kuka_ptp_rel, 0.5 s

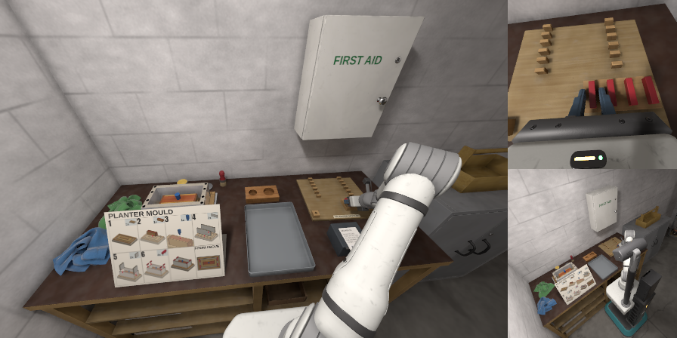R joints 47 42 102 83 29 -120, 577 -403 53, 67 -2 -75, -3 -100 0, 25. Torso joints 477. Base. Head -5 36. Camera 11 142 704, 81 -7 -59, -9 -100 0

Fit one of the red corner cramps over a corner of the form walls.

PTP_REL {A1 0.08, A2 0.01, A3 0.19, A4 0.78, A5 0.12, A6 -0.82}
GRIP(1.9)
